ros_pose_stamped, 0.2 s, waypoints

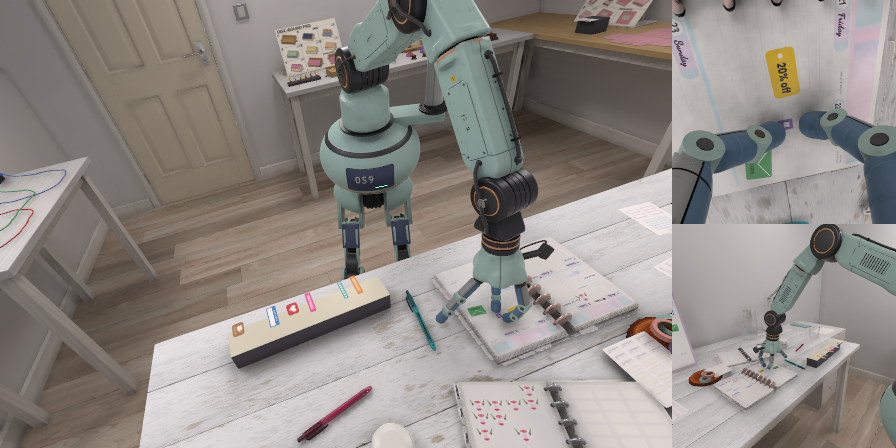R 530 234 781, 17 6 -98, 95 -27 15, 78, tips 0 -8 145, 18 10 147, -98 56 127. Base. Camera 942 23 1353, -78 -14 -62, -6 99 -14
pose: {position: {x: 0.5299, y: 0.2339, z: 0.7810}, orientation: {x: 0.793, y: 0.603, z: 0.086, w: 0.031}}
gripper: {position: 0.0784}
thumb: {thumb_x: 0.0000, thumb_y: -0.0078, thumb_z: 0.1449}
index: {index_x: 0.0181, index_y: 0.0102, index_z: 0.1468}
middle: {middle_x: -0.0980, middle_y: 0.0564, middle_z: 0.1266}
base: {forward: 0.0000, left: 0.0000, turn_left: 0.000}

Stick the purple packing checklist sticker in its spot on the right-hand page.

pose: {position: {x: 0.5261, y: 0.2323, z: 0.7789}, orientation: {x: 0.793, y: 0.603, z: 0.086, w: 0.031}}
gripper: {position: 0.0861}
thumb: {thumb_x: 0.0000, thumb_y: -0.0204, thumb_z: 0.1504}
index: {index_x: 0.0184, index_y: 0.0104, index_z: 0.1465}
middle: {middle_x: -0.0973, middle_y: 0.0561, middle_z: 0.1271}
base: {forward: -0.0001, left: 0.0001, turn_left: 0.000}
